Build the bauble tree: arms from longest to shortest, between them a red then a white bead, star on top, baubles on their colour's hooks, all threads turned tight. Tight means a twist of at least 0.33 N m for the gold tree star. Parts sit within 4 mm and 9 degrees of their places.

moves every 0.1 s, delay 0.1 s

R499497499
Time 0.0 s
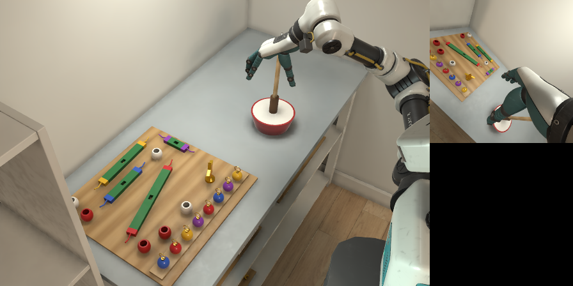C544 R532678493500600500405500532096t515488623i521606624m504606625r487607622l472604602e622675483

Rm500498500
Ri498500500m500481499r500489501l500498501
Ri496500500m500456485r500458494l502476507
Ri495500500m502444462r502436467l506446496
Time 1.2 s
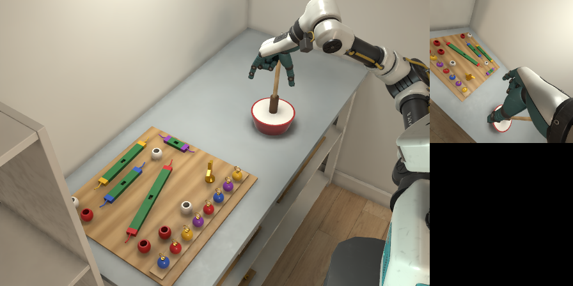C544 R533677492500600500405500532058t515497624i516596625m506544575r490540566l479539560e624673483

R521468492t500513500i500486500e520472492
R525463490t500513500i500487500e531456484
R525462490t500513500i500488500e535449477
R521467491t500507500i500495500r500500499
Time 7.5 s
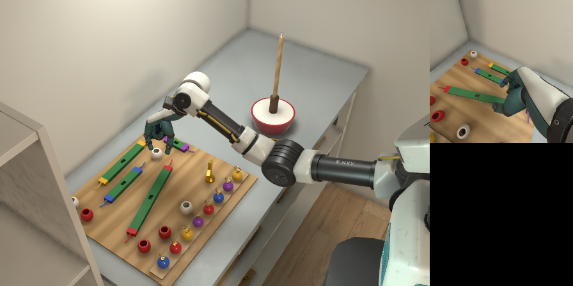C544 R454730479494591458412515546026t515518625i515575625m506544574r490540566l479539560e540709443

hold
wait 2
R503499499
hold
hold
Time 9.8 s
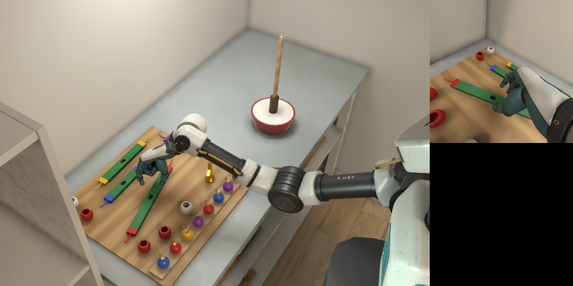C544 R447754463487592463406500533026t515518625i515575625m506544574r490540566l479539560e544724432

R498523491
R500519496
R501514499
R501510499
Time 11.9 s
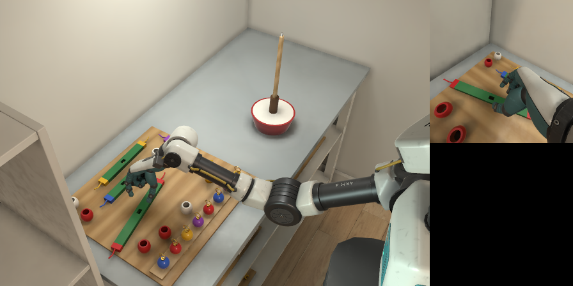C544 R440751452485592464408500539026t515518625i515576625m506544574r490540566l479539560e540724424

R498516489
R497521489
R498523492
R500519497
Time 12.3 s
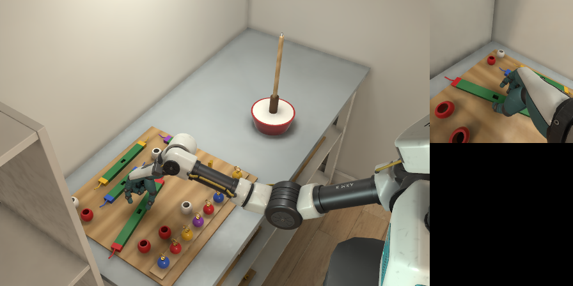C544 R439759448485592464408500538026t515518625i515576625m506544574r490540566l479539560e540726421

R501513499
R501509499
R500505499
hold
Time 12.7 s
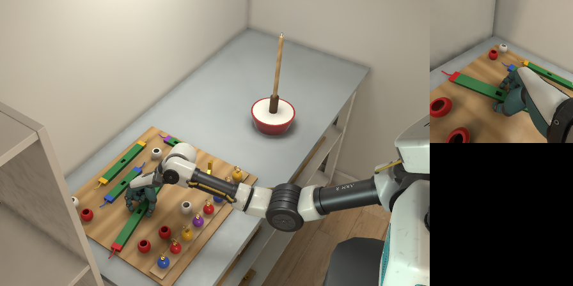C544 R439764448485592464408500538027t515518625i515576625m506544574r490540566l479539560e541726421

R501501498
hold
hold
R501502497t500501500
R501503497
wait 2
R501504496
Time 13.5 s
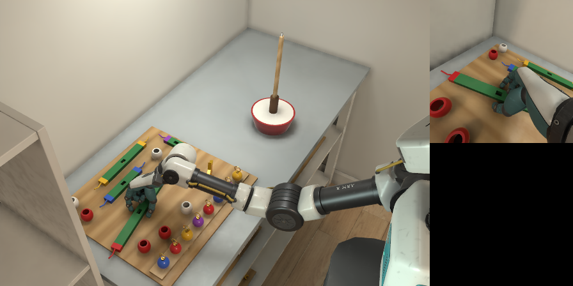C544 R439764448485592464408500538027t515518624i515576625m506544574r490540566l479539560e540726421

R501505496t500501499
hold
Rt500502500
hold
R501505496501499500500
hold
R501505497500500500500
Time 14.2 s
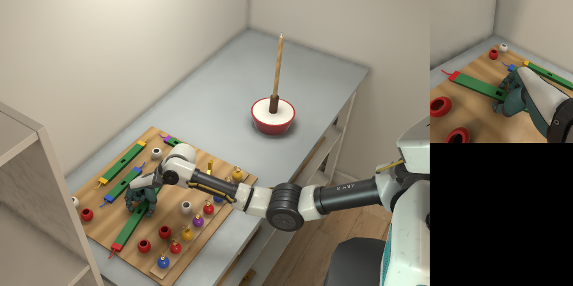C544 R439764448485592465407500538027t515518624i515575625m506544574r490540566l479539560e540726421

R501506497
R501507496
hold
hold
Rt500505500i500495500
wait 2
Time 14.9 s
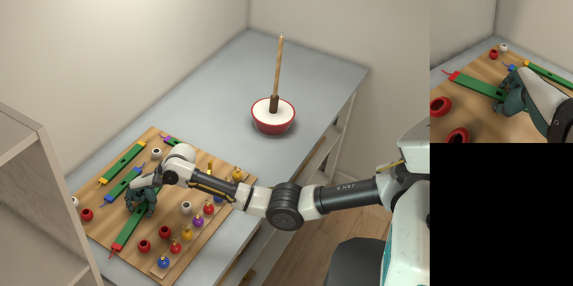C544 R439764448485592464407500538026t515518624i515574625m506544574r490540566l479539560e540725421

Ri500495500
Ri500495500
Rt500500501
Ri500495500
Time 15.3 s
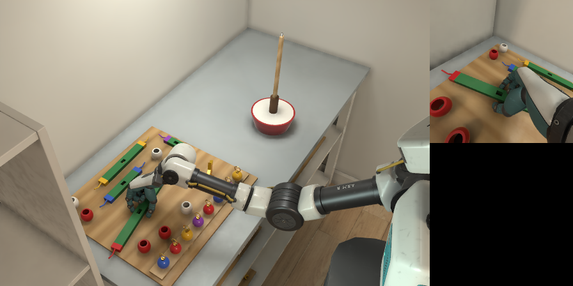C544 R439764448485592464407500538023t515518624i516569626m506544574r490540566l479539560e540725421

R501508496i500495500
Rt500501500i500495500
Rt500501500i500494500
Ri500494500
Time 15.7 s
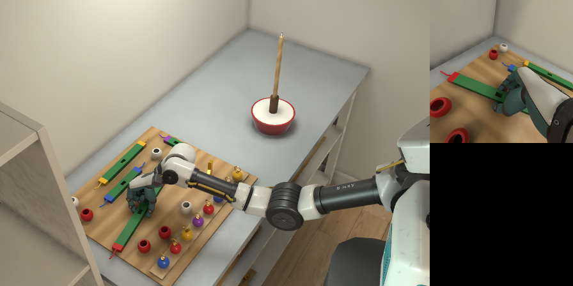C544 R439764448485592464407500538021t515517625i516563626m506544574r490540566l479539560e540725421

Ri500494500
Ri501493500
Rt500501500i501493500
Rt500509499i501492497
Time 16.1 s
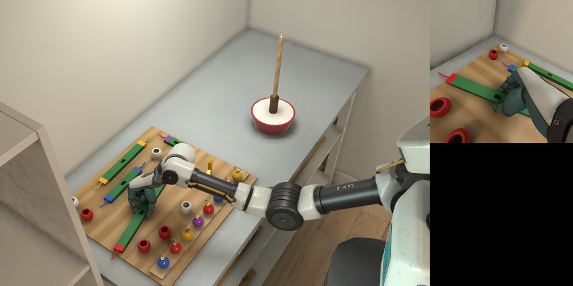C544 R439764448485592464407500538019t515517625i516558627m506544574r490540566l479539560e540725421

Rt502523495i504480491m500500497r500500497l500500498
Rt503537489i506470483l501500497
Rt504540486i505467480m500500497r500500497
R501503496i501467480m500500497r500500497l501501497
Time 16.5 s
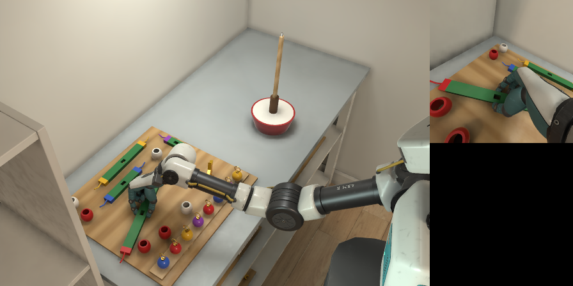C544 R439764448485592464407500538016t514518624i520555626m506544572r490540564l479539558e540725421

R501496497m500500497r500500497
R502482498m500500497r500500497l500500498
R504464501t506539486i507466480m500500497r500500497l500500498
R509450507500499501500t506532491i505472486m500500497l500500498
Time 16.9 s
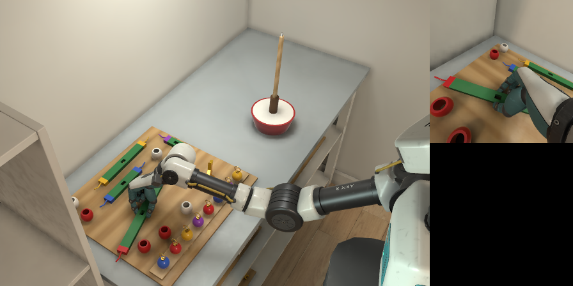C544 R439761447486592464407501538015t514519624i517555626m506544568r490540561l479540555e540726421

R515446513500498499500t505525494i504478490m500500497r500501497l500501498
R519445519501497499500t505529492i505475488m500500497l500501498
R520446521501497498500t504533490i506471485m500500497r500501498l500501498
R520447522500497498500t504536488i507468483m500501498r500501498
